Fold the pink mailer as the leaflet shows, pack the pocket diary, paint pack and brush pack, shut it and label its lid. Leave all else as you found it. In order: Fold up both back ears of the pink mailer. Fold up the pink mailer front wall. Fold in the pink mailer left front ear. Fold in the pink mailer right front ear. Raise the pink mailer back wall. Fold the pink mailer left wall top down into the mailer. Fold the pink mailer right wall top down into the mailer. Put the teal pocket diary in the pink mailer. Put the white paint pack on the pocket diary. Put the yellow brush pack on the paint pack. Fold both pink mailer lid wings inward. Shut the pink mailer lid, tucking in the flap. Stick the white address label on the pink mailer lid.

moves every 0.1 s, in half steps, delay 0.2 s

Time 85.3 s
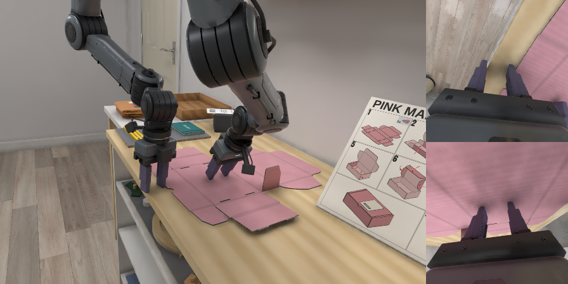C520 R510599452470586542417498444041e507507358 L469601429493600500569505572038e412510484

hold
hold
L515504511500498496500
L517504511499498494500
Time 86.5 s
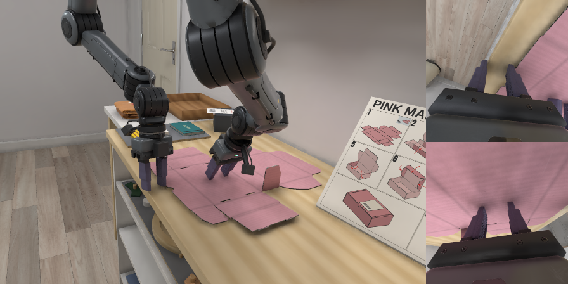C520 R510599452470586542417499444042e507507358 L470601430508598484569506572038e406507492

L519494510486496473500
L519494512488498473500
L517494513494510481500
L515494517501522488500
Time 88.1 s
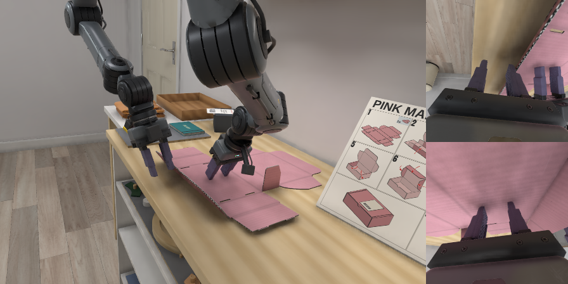C520 R510599452470586542417499444041e507507358 L475592436535592481580481557039e402501506

L528496551493504515500
L525504554495504516500
L522510550495502512500
L517512540497500510500
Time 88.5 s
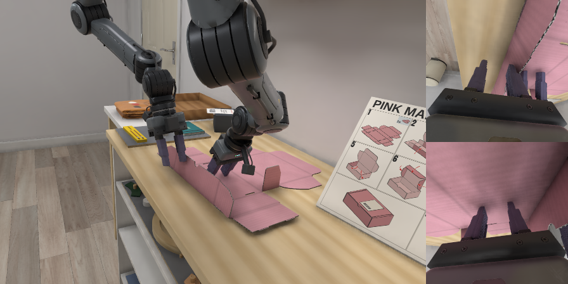C520 R510599452470586542417498444041e507507358 L482590447524593474583494555039e405499511

L510510523499500506500
L503504512
hold
L497500508
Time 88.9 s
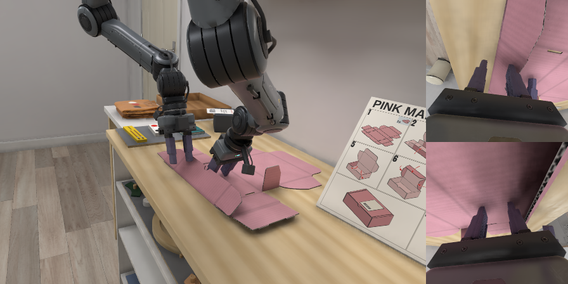C520 R510599452470586542417498444041e507507358 L485592452518594470585501553039e411500512

L482494502506496495500
L460490497509494489461
L440494497511492483500
L432502500514490479500
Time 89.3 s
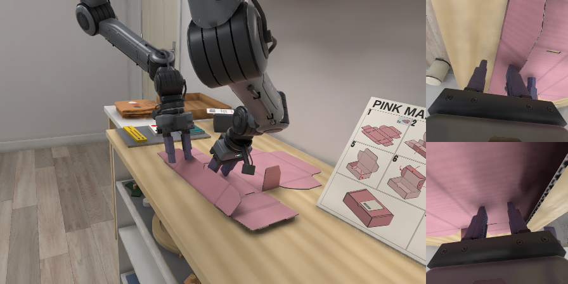C520 R510599452470586542417498444041e507507358 L483591452522594473584497555040e409499513

L431508506514490479500
L437514515514490481500
L459520535517492487500e476490500
L484524551521494492500e496498502
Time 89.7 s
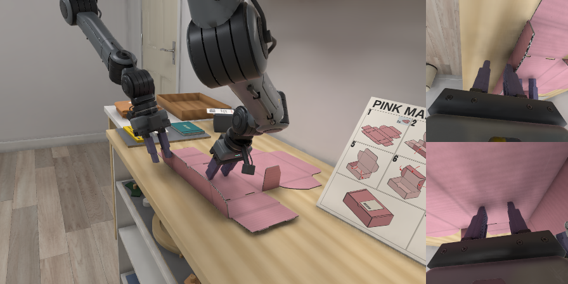C520 R510599452470586542417498444041e507507358 L470591453536592483578480559021e395493515

L509522559519496494500
L521516554512498497500
L538506545504500504500
L549502532495502510500
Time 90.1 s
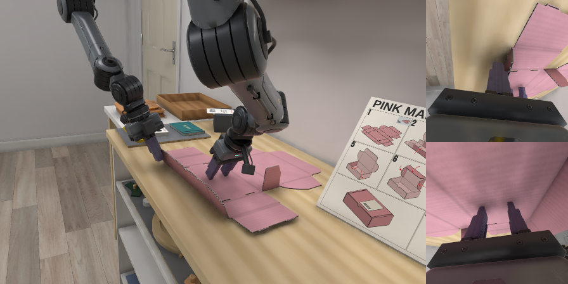C520 R510599452470586542417498444041e507507358 L469596464542591497574467558000e393492515

L557502509489504517500
L557502487484506525500
L551500464482508527500
L538498451484508527500
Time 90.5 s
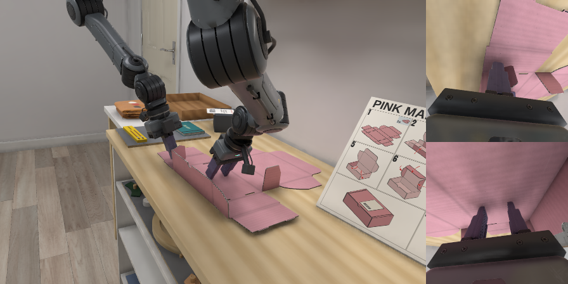C520 R510599452470586542417498444041e507507358 L480597469534594492578477558000e399493518

L521498440486508521500
L505498436489506515500
L491500445493502509500
L487500459
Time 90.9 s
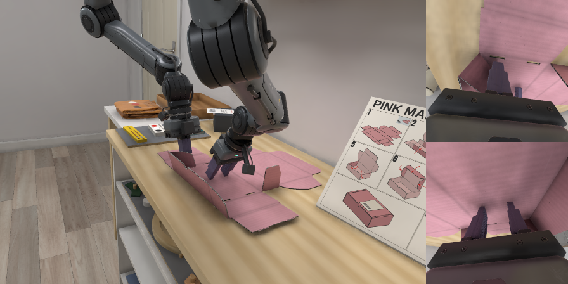C520 R510599452470586542417498444041e507507358 L489596459517596480584496555000e412500512

L486502477
hold
hold
hold
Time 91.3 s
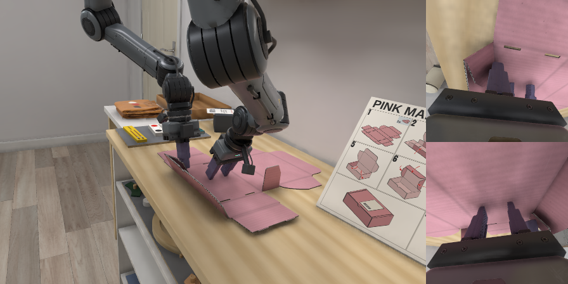C520 R510599452470586542417498444041e507507358 L487596453515597479584499554000e414503508

hold
hold
L491502493
L489502493
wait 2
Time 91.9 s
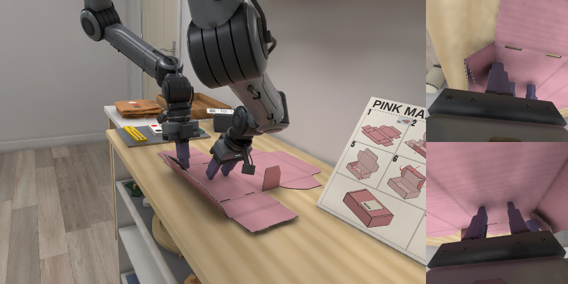C520 R510599452470586542417498444041e507507358 L487596452515597478584499554000e414503508

hold
L505500508
L514500519
L524500524
L524500524
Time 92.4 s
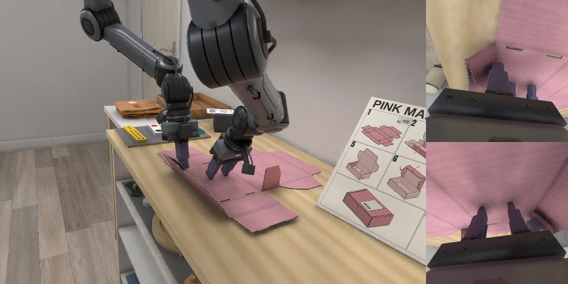C520 R510599452470586542417498444041e507507358 L487596453515597478584500554000e414503508

L530498521
R483526483 L531498515
R489520487 L533498511
R495514494 L530500507500500502540
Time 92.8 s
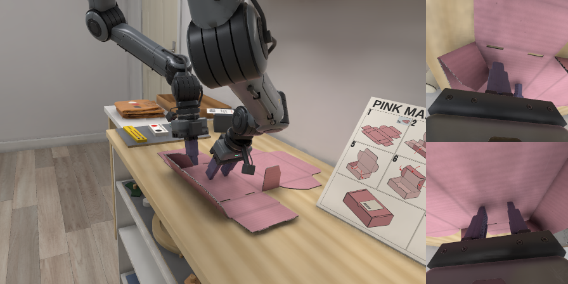C520 R510599452470586542417498444041e507507358 L494596459515597478584499554000e419503508

R498508498 L521500494494502501540
R500500500 L513500483488502499540
R500492500 L510500481486502499540
R502484500498500502460 L510500479488502499540
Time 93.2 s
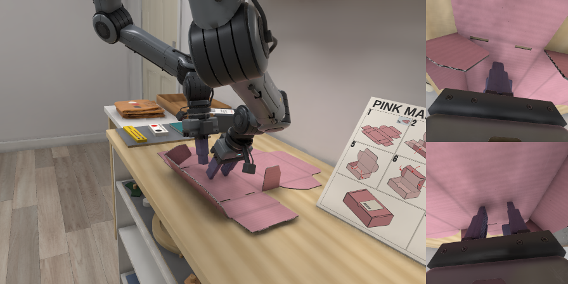C520 R510599452468586540418496444040e508507360 L501596460514596476584501554000e425504507

R507472493 L512502479490502499527
R512462479 L510504479490502499500
R522458456 L510506479
R533458439 L510508481
